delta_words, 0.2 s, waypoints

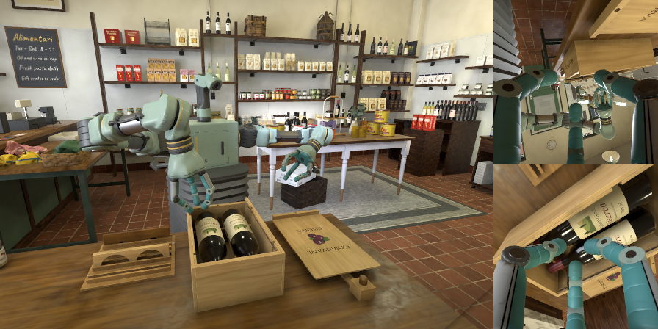R -130 280 626, 18 98 9, 71 -19 67, 25, tips 0 -22 146, 17 10 146, -17 10 146. L 165 309 968, -64 56 -52, 73 25 -63, 50, tips 0 33 146, 29 -16 147, -28 -16 147. Base. Camera 1282, 0 27 96, 100 0 0

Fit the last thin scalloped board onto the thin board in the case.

R left 5 up 2 away 1 ccw 1 tipleft 1 open 2t500500500i501501500m499501500 L right 4 down 1 away 4 tipright 1 open 1t500500500i500500500m500500500 B500501500
